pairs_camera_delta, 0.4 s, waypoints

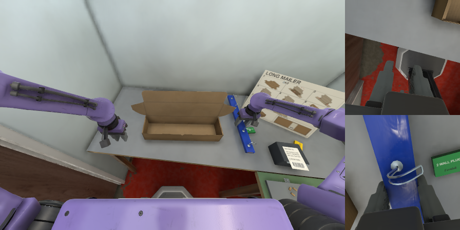R 430 56 726, 0 61 80, 100 5 -4, 44. L -244 109 551, 0 61 79, 100 2 -2, 28. Base. Head 0 53. Camera 686, 0 -60 -80

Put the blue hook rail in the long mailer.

R: position x=-6 y=-69 z=-127 rotation rx=+0.3 ry=+0.1 rz=-0.6 grip=-13 | L: position x=+0 y=+0 z=+0 rotation rx=+0.1 ry=+0.0 rz=+0.0 | base forward=+0 left=+0 turn_left=+0.0
